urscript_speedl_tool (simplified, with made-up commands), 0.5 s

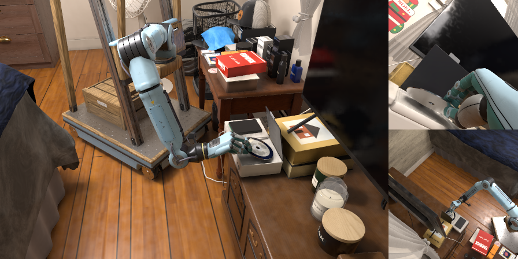R 181 689 819, 91 42 1, 42 -91 0, 1, tips 15 38 124, 25 54 126, 6 54 126, -10 42 56, -22 42 51. Camera 778, 0 59 80, 100 0 0

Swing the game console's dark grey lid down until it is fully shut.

speedl(in_tool([-0.002, -0.001, -0.011, 0.14, 0.00, 0.00]), a=5)
rq_move(208)
set_thumb([0.000, -0.018, 0.000])
set_index([-0.001, 0.018, -0.001])
set_middle([0.000, 0.018, -0.001])
set_ring([0.001, -0.002, 0.010])
set_little([0.000, -0.004, 0.009])
